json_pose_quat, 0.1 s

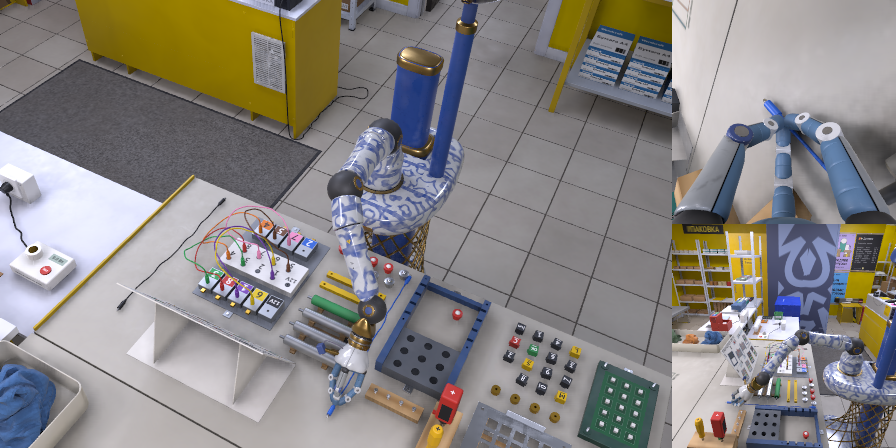R 764 243 856, 69 2 -72, -72 -2 -69, 1, tips 0 -8 148, 9 3 147, -7 3 147. Base. Camera 1518 588 2382, -62 -31 -72, -49 87 4
{"arm": {"position": [0.764, 0.243, 0.856], "rotation": [0.267, -0.666, 0.646, -0.260], "gripper": 0.001, "thumb": [0.000, -0.008, 0.148], "index": [0.009, 0.003, 0.147], "middle": [-0.007, 0.003, 0.147]}, "base": [0.000, 0.000, 0.000]}

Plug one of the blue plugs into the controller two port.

{"arm": {"position": [0.765, 0.243, 0.853], "thumb": [0.000, -0.006, 0.147], "index": [0.003, 0.001, 0.147], "middle": [-0.001, 0.001, 0.147]}}
